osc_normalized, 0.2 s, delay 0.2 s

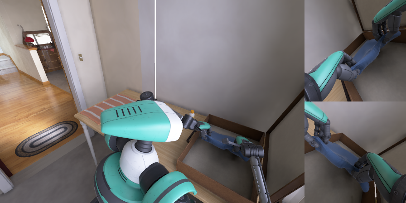R 604 -164 142, 18 21 -96, 85 46 26, 3, tips 17 42 123, 18 62 126, 4 58 125, -12 55 120, -27 55 110. L 551 -14 142, 25 -11 -96, -97 5 -26, 3, tips 17 -41 123, 19 -61 126, 3 -57 125, -12 -52 121, -27 -54 109. Base. Camera -83 -392 785, 47 73 -50, 84 -55 -1

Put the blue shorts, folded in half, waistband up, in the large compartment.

[-0.080, -0.034, -0.084, 0.000, 0.000, 0.000, 1.00, 0.000, 0.000, 0.000, 0.000, 0.000, 0.000, 0.000, 0.000, 0.000, 0.000, 0.000, 0.000, 0.000, 0.000, 0.000, -0.080, -0.032, -0.085, 0.003, 0.011, -0.001, 1.00, 0.000, 0.000, 0.000, 0.000, 0.000, 0.000, 0.000, 0.000, 0.000, 0.000, 0.000, 0.000, 0.000, 0.000, 0.000, 0.000, 0.000, 0.000]
